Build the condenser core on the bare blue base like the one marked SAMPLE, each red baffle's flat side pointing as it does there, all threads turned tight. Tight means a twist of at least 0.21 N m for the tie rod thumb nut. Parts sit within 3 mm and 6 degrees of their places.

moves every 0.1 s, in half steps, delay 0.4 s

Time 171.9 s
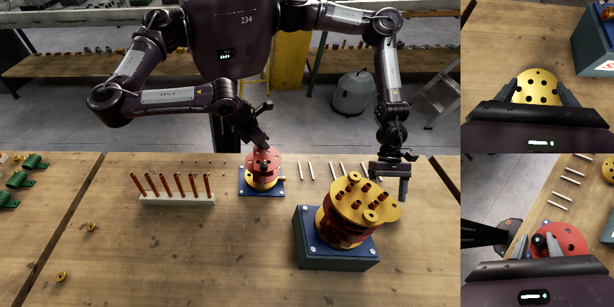C548 R524644391544586525548501412038e420581370 L624669343494570429400500508082e623571452

R441464449497508505500
R432470431496514507500
R427474424496518507500
R425476423496518507500
R422478425495518509500e459466522
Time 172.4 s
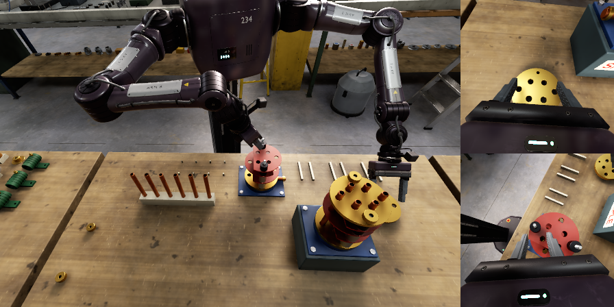C548 R516637384543587523546501411038e413577372 L623669343494570429400500508082e623571452

R420480429495518509500e462458521
R415484433497518510500e466468523
R409486437497518510500e466474530
R405490444497518510500e468474531
R401494451497518510500e468482531
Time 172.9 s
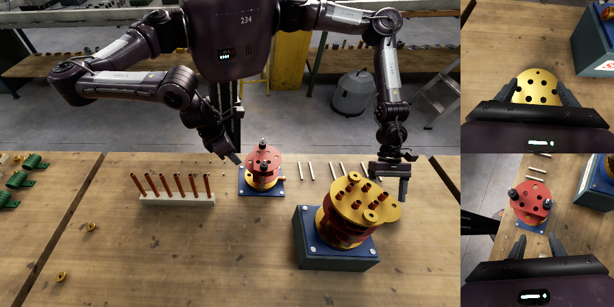C548 R496631363540591513530500405046e400569378 L623669343494570429400500508082e623571452

R399496456497518510500e472486533
R397498460500518509500e473484531
R396500462500518509500
R398500463499518511500
R397502464499518511500
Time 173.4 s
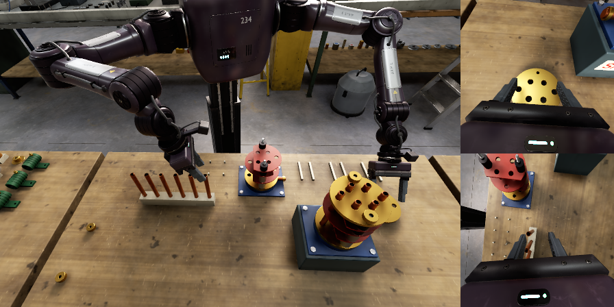C548 R471628347533594504513500401046e389562387 L623669343494570429400500508082e623571452

R396502466500518509500e488494519
R395506468500520509500e489492517
R396512471499520511500
R395522477501520512500
R397530482502518510500
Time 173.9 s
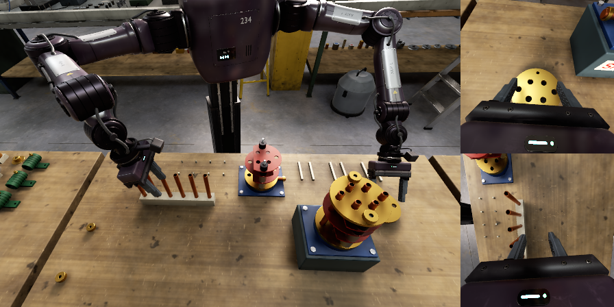C548 R442628336526597499496500400046e381560396 L623669343494570429400500508082e623572452

R400540489502518510500
R403548492503520511500
R406554499503520511500
R412560504502520510500
R416566510502518510500
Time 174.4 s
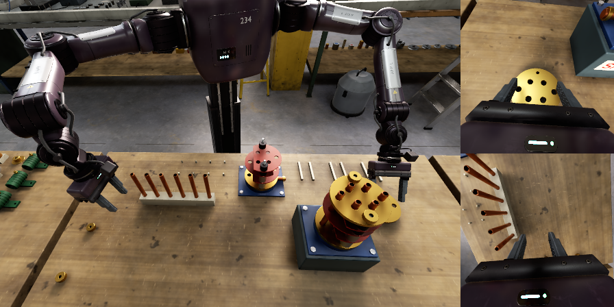C548 R413634329517599497478500402046e378560401 L623669343494570429400500508082e623572452

R417568513502518510500
R419568512503518508500
R424566512503518508500
R434562511503514508500
R450552510502510505500
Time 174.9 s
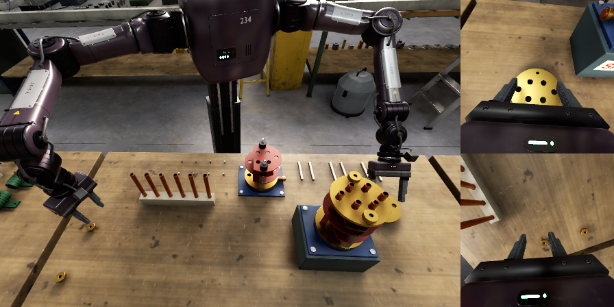C548 R388651329507600498460501408046e377563402 L623669343494570429400500508082e623572452

R474536507501506503500
R491520504
R502510501
R501504503
R501500503
